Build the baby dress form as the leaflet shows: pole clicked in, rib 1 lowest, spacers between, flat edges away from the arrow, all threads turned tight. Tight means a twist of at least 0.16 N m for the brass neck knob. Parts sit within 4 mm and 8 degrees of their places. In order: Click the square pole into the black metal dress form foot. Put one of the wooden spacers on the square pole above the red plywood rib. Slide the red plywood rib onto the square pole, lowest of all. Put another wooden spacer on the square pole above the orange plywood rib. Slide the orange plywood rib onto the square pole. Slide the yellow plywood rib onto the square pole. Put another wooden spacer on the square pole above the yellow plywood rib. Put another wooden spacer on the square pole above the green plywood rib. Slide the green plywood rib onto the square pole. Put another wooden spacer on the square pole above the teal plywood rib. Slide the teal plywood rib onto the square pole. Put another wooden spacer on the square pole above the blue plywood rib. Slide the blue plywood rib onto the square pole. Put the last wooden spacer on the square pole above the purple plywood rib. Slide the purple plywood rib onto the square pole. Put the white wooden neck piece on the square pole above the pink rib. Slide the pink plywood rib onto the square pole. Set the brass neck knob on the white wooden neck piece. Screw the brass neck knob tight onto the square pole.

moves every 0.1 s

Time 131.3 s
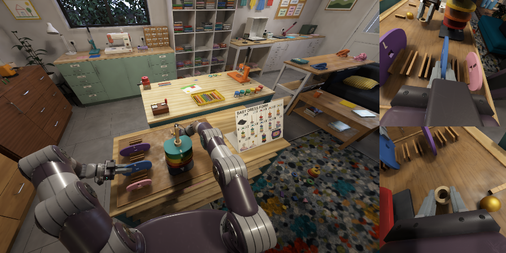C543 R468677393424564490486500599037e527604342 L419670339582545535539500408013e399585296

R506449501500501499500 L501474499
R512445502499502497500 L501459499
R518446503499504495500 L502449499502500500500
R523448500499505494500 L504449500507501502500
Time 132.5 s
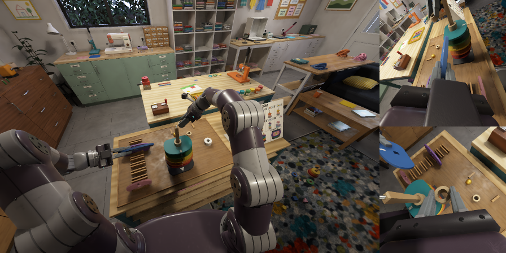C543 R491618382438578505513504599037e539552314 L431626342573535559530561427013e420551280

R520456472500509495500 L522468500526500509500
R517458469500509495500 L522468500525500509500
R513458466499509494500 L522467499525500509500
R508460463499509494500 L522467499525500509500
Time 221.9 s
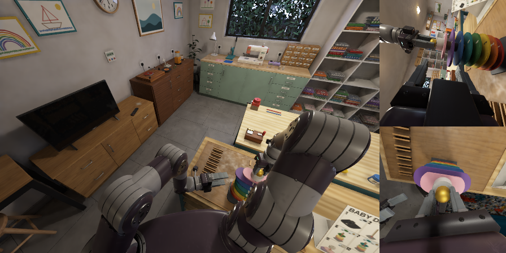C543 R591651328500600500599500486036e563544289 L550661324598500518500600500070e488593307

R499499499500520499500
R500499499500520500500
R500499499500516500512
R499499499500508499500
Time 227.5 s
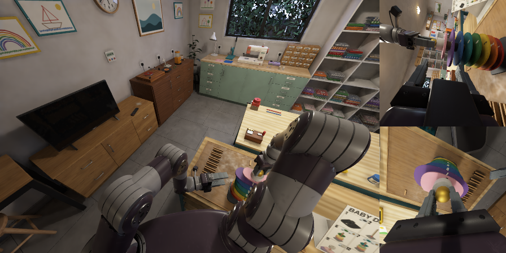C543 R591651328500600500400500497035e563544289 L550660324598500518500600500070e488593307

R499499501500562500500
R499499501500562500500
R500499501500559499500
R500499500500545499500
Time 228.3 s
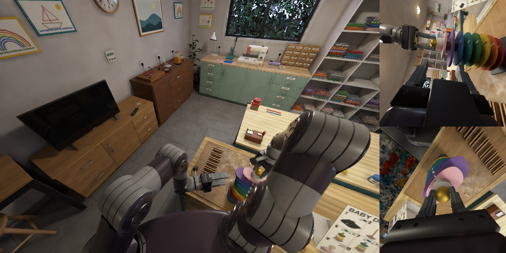C543 R590651328499600500460500592035e563544290 L550660324598500518500600500070e488593307

R500499500500523499500
R500499500499537499500
R500499500499552499500
R501499500499560499500
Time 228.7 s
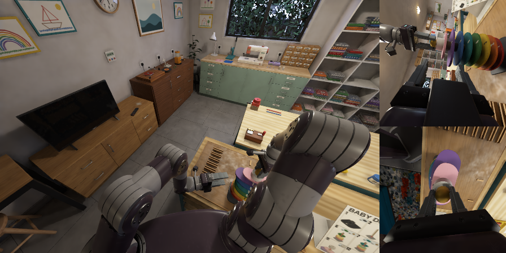C543 R591651328500600500519500598035e563544289 L550660324598500518500600500070e488593307

R500499499499562499500
R500499499499562499500
R500500499499561500500
R500500499499561500500
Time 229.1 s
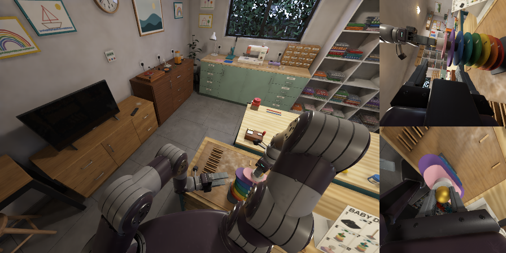C543 R591652328500600500588500547035e563544289 L550661324598500518500600500070e488593307

R500500499499561500500
R500500499499562500500
R499500499499557499512
R499500499500537499500
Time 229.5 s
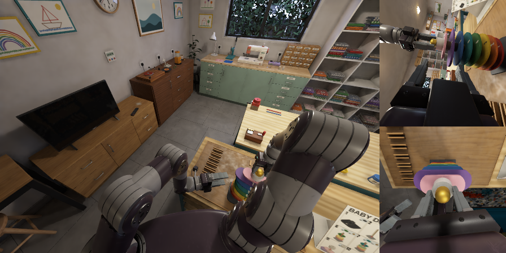C543 R591652328500600500594500466047e563544290 L550661324598500518500600500070e488593307

R499499499500514500500
hold
R499498499500496500500
R499499498500475500500
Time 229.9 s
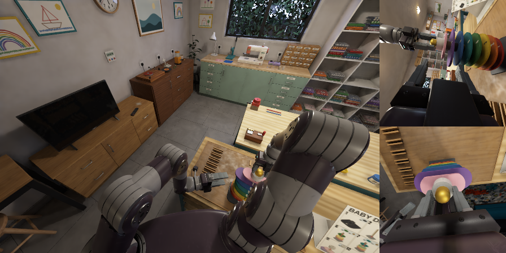C543 R591652328500600500594500466047e563544290 L550661324598500518500600500070e488593307

R499499499500452500500
R499499499501440501500
R499499499501439501500
R499499498501439501500
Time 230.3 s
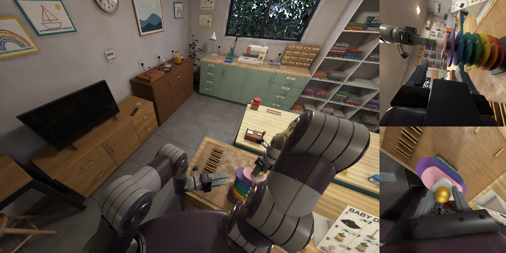C543 R591652328500600500588500548047e563544290 L550661324598500518500600500070e488593307

R499499499500438500500
R499499499500439500500
R499499499501439501500
R499499499501438501500
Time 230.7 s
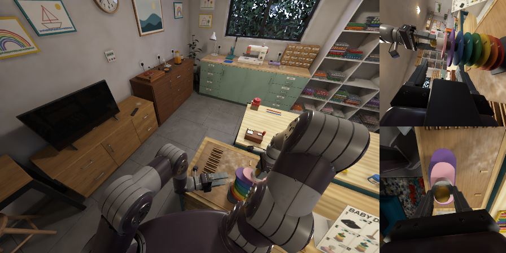C543 R591652328500600500518500598047e563544289 L550661324598500518500600500070e488593307

R499499499500438501500
R499499499500438500500
R499499499501438500500
R499499499501439501500
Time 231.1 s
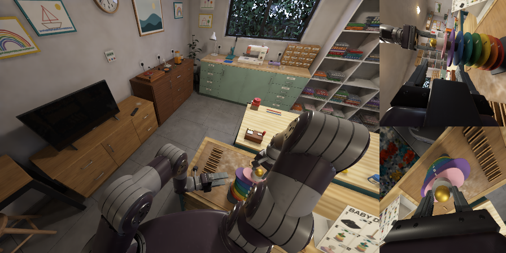C543 R591652328500600500434500575047e563544289 L550661324598500518500600500070e488593307

R499499499500438501500
R499499499500439500500
R499499499500438500500
R499499499501438500500
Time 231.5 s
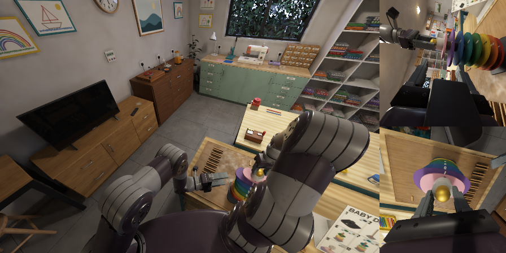C543 R591652328500600500400500507047e563544290 L550661324598500518500600500070e488593307

R499499499501438501500
R499499498500438501500
R500499498500438500500
R499499499501439500500
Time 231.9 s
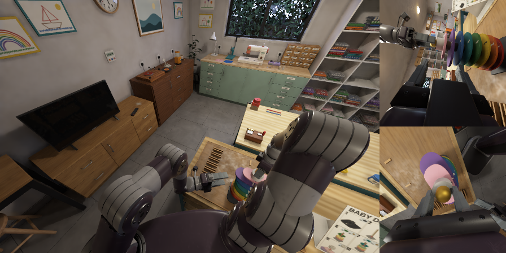C543 R591652328500600499440499420047e563544290 L550661324598500518500600500070e488593307

R499499499501438500500
R499499499501438500500
R499499499500439500500
R499499499500439501500
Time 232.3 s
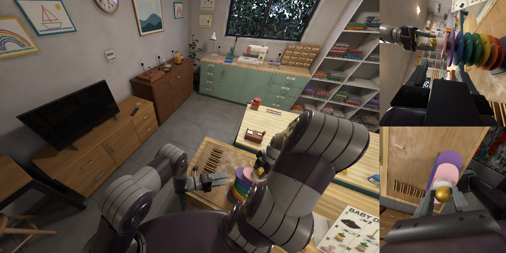C543 R591652328500600499526499403047e563544290 L550661324598500518500600500070e488593307

R499499499501442501500
R499499499501464500500
R499499499500486500500
hold
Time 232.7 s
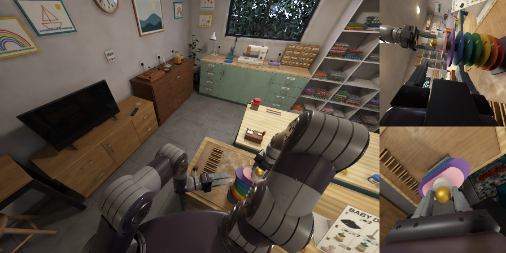C543 R591652328500600499565500424047e563544290 L550661324598500518500600500070e488593307

hold
R499499499500501500460
R499499499501500500460
R499499499501500500461
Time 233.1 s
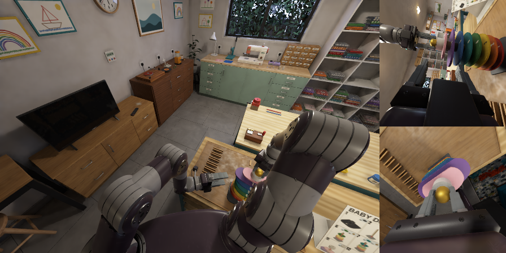C543 R591652328500600500565500424035e563544290 L550661324598500518500600500070e488593307

R499499499
R499499499500504500500
R499499499500525500500
R499499499500548499500
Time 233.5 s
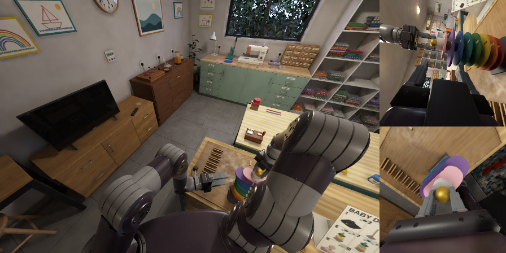C543 R591652328499600500544500410035e563544290 L550661324598500518500600500070e488593307

R499499499500559499500
R499499499499561499500
R499499499499562500500
R499499499499562500500
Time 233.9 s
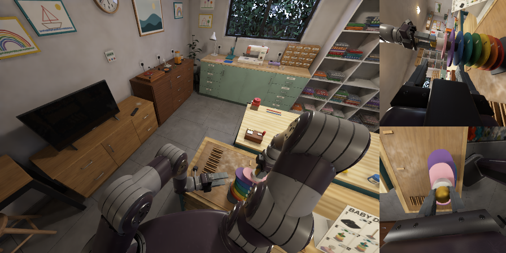C543 R591652328500600500459500409035e563544290 L550660324598500518500600500070e488593307

R499499500499561500500
R499499500499562500500
R499499500499562500500
R499499500499558500500
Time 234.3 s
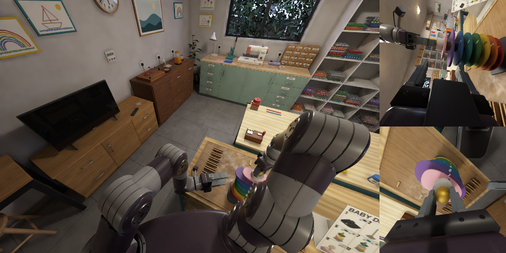C543 R591652328500600500403500475035e563544290 L550660324598500518500600500070e488593307

R499499500499545500500
R499499501500530500500
R499499501500522500500
R500499501500520500500
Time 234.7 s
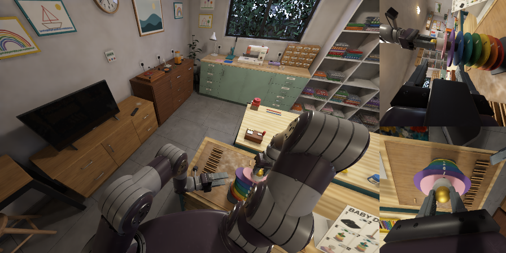C543 R591652328500600500402500519035e563544290 L550660324598500518500600500070e488593307

R500499501500521500500
R500499501500523499500
R500499500500537499500
R500499500500552499500
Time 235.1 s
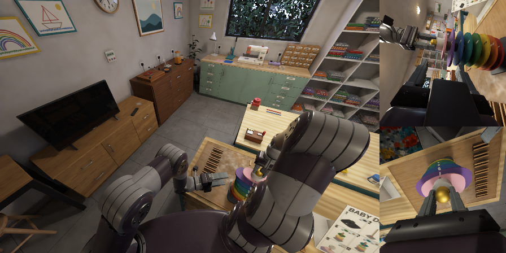C543 R591652328499600500420499560035e563544290 L550660324598500518500600500070e488593307

R500499500500559499500
R500499500499559499500
R499499499500488500500
hold
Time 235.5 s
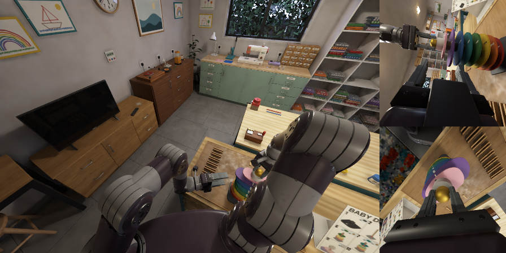C543 R591652328499600500438500579035e563544290 L550661324598500518500600500070e488593307

hold
hold
hold
R499499499500503500500
R499499499500507500500
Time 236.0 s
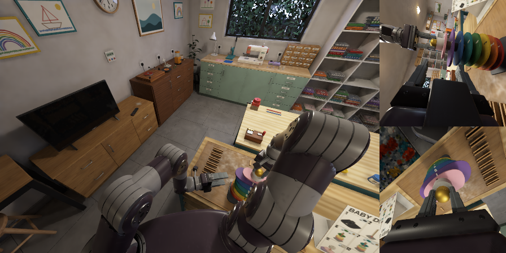C543 R590652328499600500438500578035e563544290 L550661324598500518500600500070e488593307

R499499499500510500500
R499499499500510500500
R499499499500510500500
R499499499500510500500
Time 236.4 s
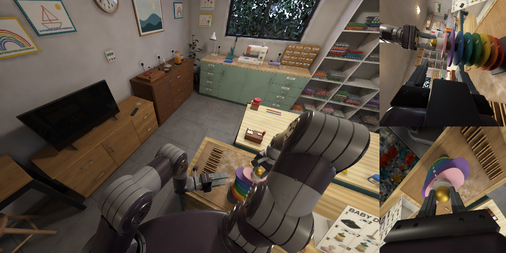C543 R590652328499600500447500585035e563544290 L550661324598500518500600500070e488593307

R499499499500507500500
hold
hold
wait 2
R499499499500503500500
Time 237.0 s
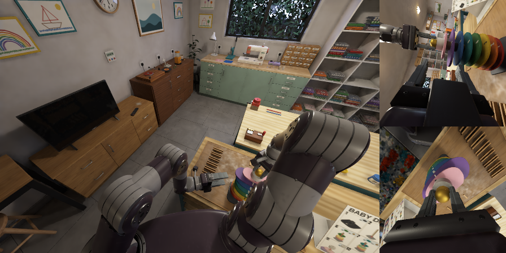C543 R590652328499600500452500588035e563544290 L550661324598500518500600500070e488593307

R499499499500506500500
R499499499500508500500
R499499499500508500500
hold
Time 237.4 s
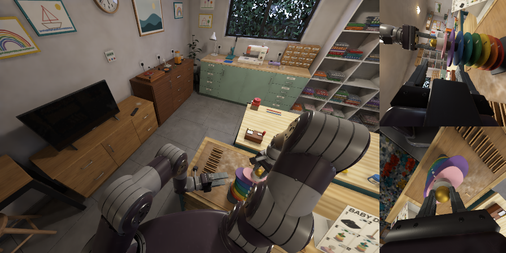C543 R590652328499600500460500592035e563544290 L550661324598500518500600500070e488593307

hold
hold
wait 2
R499499499500501500527
hold
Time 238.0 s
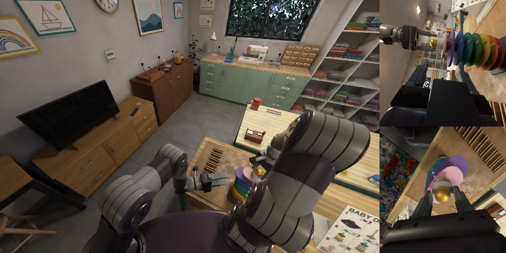C543 R590652328499600500461500592062e563544290 L550661324598500518500600500070e488593307

hold
hold
R499494499
R499484499
R504476495
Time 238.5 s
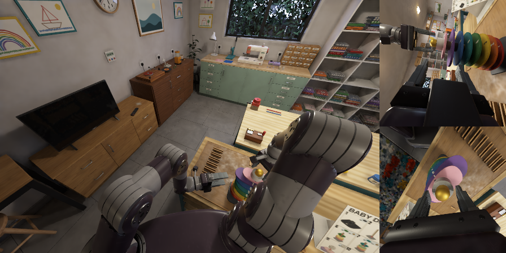C543 R590649328499600500461500592062e562543288 L550661324598500518500600500070e488593307

R514472488
R526475481
R536483475
R537490474
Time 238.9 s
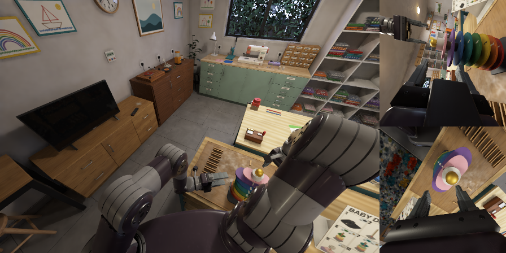C543 R601640321499600500461499592062e562541283 L550660324598500518500600500070e488593307

R529493479
R517496486
R507498493
hold
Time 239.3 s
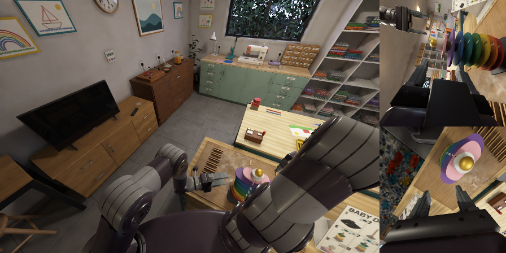C543 R609638316499600500461499592062e565541281 L550661324598500518500600500070e488593307

hold
hold
hold
hold
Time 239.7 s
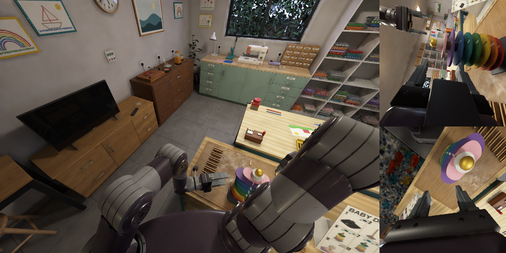C543 R609638316499600500461500592062e565541281 L550661324598500518500600500070e488593307

hold
hold
hold
hold
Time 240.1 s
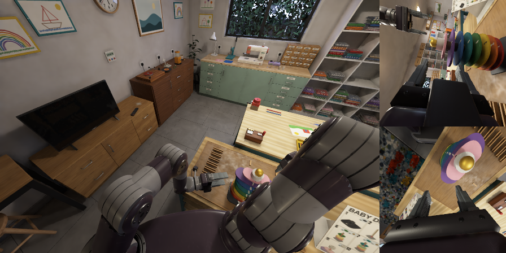C543 R609638316499600500461500592062e565541281 L550661324598500518500600500070e488593307

done
